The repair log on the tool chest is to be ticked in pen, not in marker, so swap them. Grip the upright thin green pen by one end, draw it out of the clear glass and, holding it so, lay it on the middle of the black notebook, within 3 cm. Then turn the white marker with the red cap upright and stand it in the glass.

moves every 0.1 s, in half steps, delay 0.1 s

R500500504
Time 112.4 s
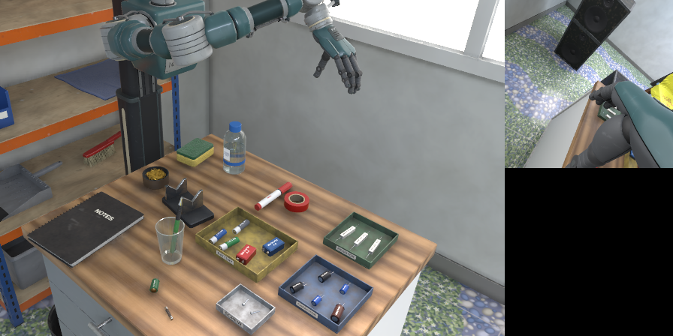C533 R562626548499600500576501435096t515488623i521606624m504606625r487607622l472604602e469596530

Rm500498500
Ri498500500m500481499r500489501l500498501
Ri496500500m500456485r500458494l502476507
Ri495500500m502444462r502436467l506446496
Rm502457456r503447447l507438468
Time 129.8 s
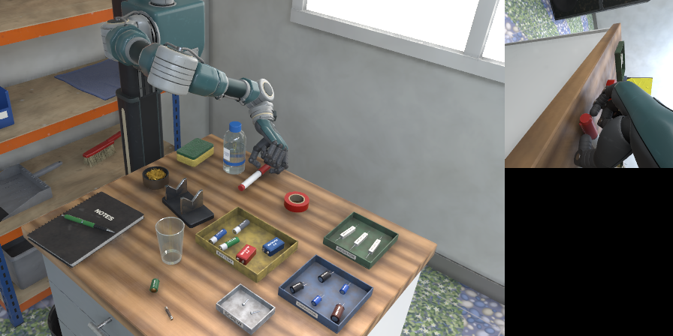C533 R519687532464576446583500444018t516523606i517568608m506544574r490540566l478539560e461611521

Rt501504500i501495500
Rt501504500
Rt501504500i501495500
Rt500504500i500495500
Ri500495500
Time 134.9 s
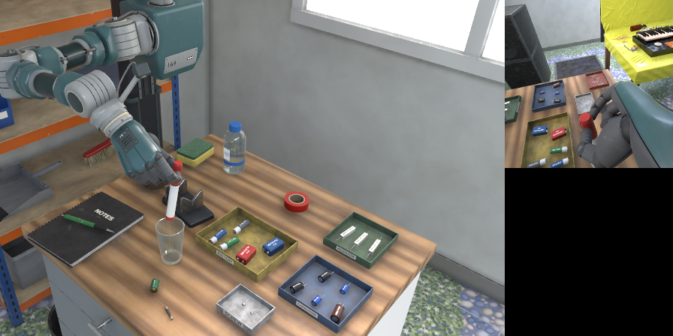C533 R474636448561576521533500405006t518532607i518560608m506545563r490542556l478542551e375615517

hold
R500514500
R500532496
R498552496
R498560500498500500500
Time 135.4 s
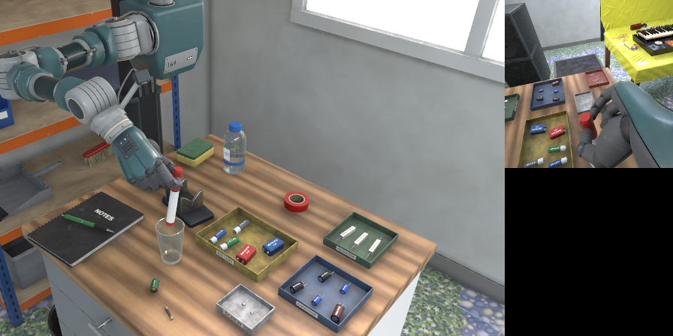C533 R474641447561577521533500405006t518532607i518560608m506545563r490542556l478542551e375616517

R496566504
R496566504
R496556504498500500500
R498542504
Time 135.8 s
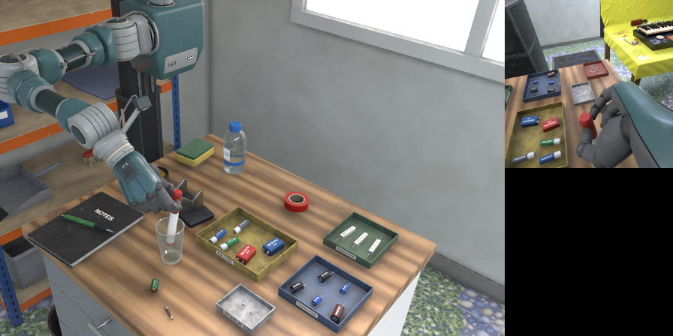C533 R473654447561577520533499406006t518532607i518560608m506545563r490542556l478542551e373618517

R500528504
R500520504
hold
hold
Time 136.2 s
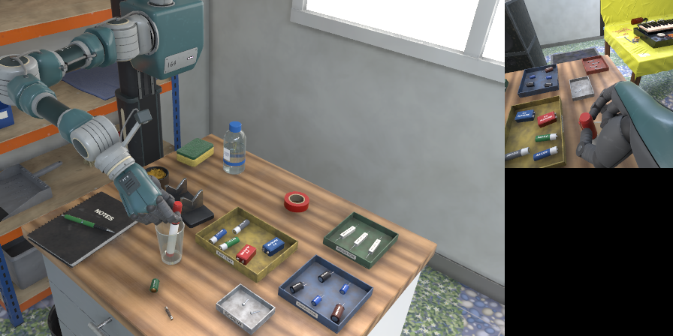C533 R473660447561577520533498406006t518532607i518560608m506545563r490542556l478542551e373619518

R500498504
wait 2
Rt499502498i501496498
R498496504t501500500i500499500
R498494504t500499500i500501500
R496494502t500498500i500502500
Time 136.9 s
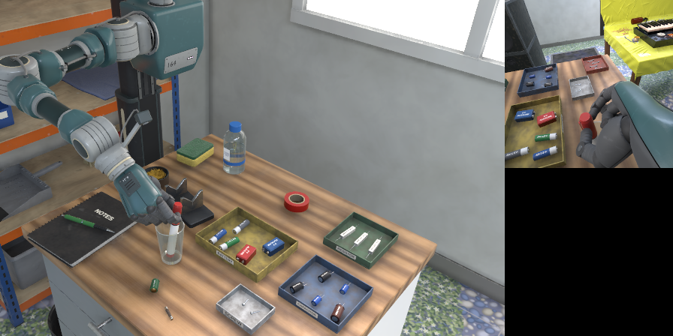C533 R473660447561577520533499406006t518531607i518560609m506545563r490542556l478542551e373619518

R496494502t500497501i500503500
R496494502t500496501i500503500
R494486500t499492499i499509499m500499504r500500503l500499503
R488476499t498489500i498513499m500498507r500499503
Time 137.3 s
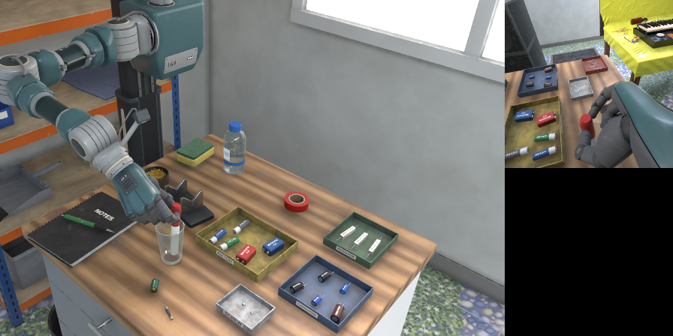C533 R472659447561577520533499406012t518528608i518564609m506545563r490542556l478542551e373619518

R474448494500500498500t497491499i498513499m500498508r500498507l501498506
R463424492t498493500m500500506l501499504
R463406492m500501505l500500503
R472404496t500498500r500500502l500500502
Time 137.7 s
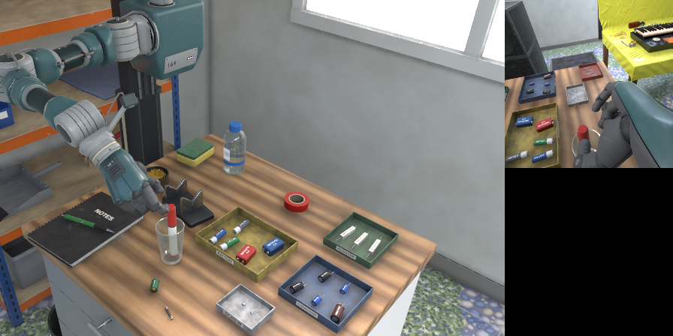C533 R467648445561576520533498406029t516517607i516578608m506543572r490540563l478540557e371619519

R480414497r500500502
R486434499
R492462501r500500502l501500501
hold
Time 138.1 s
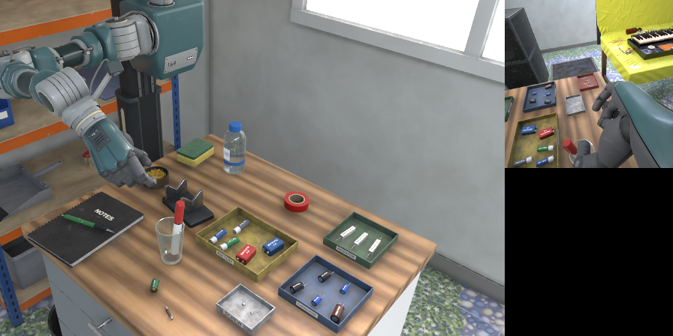C533 R463633444561576520533499406030t516516607i516578608m506544574r490540565l478540558e371617519

R500496504
Rl500499501
hold
hold
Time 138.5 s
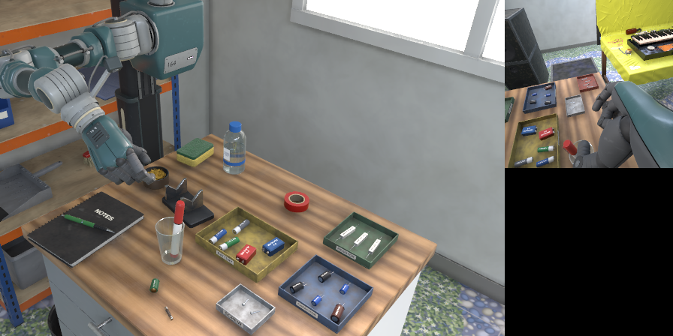C533 R463632444561576520533499406030t516516607i516578608m506544574r490540566l479539559e371617519

hold
hold
hold
hold
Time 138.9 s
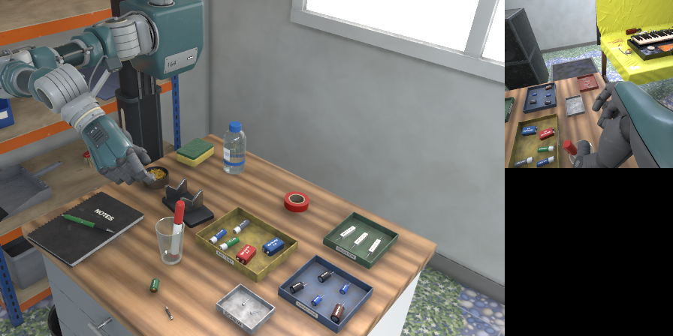C533 R463632444561576520533498406030t516516607i516578608m506544574r490540566l478539560e371617519

done
